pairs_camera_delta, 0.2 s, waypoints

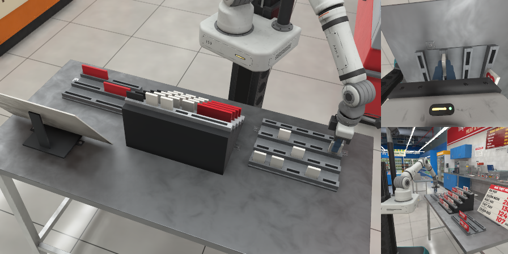R 473 65 1263, -3 72 70, -34 65 -68, 7. Base. Camera 957, 3 -71 -70

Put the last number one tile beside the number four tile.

position x=-12 y=-55 z=-51 rotation rx=+0.2 ry=+0.4 rz=+0.0 grip=-7 | base forward=+0 left=+0 turn_left=+0.0
